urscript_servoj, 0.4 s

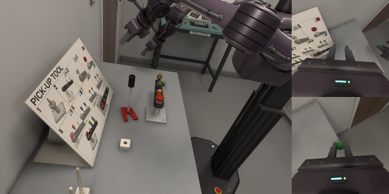R joints 105 29 -117 98 -65 -24 -7, 605 -154 109, 55 -16 -82, -27 -96 0, 22. L joints 115 41 -102 93 -62 -2 -56, 649 141 282, 57 -21 -79, -35 -94 0, 30. Torso joints 739. Base. Camera 458 871 584, 7 -78 -62, -97 -20 14
servoj([1.8388, 0.4990, -2.0435, 1.7062, -1.1325, -0.4224, -0.1177]) # right
rq_move(203) # right
servoj([1.9996, 0.7225, -1.7736, 1.6271, -1.0812, -0.0347, -0.9820]) # left
rq_move(186) # left
set_torso([0.739])
set_base([0.000, 0.000, 0.0000])

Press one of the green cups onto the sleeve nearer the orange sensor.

servoj([1.8681, 0.3562, -1.9648, 1.8061, -1.2045, -0.3995, -0.0395]) # right
rq_move(255) # right
servoj([1.9995, 0.7234, -1.7737, 1.6274, -1.0807, -0.0347, -0.9825]) # left
set_base([0.000, 0.000, -0.0005])
